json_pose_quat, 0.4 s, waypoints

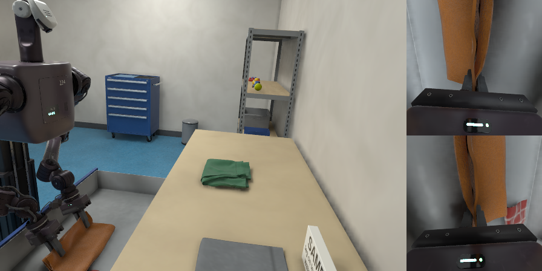R 215 -181 693, 44 8 -89, 90 -1 44, 8. L 214 -12 693, 44 -8 -89, -90 0 -44, 9. Base. Camera 798 -932 1417, -12 95 -29, 99 14 6
{"right": {"position": [0.215, -0.181, 0.693], "rotation": [0.133, 0.684, 0.692, 0.190], "gripper": 0.008}, "left": {"position": [0.214, -0.012, 0.693], "rotation": [0.133, -0.681, 0.695, -0.188], "gripper": 0.009}, "base": [0.000, 0.000, 0.000]}

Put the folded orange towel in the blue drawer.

{"right": {"position": [0.212, -0.182, 0.689], "rotation": [0.133, 0.682, 0.695, 0.185], "gripper": 0.028}, "left": {"position": [0.212, -0.012, 0.689], "rotation": [0.135, -0.681, 0.695, -0.188], "gripper": 0.029}}
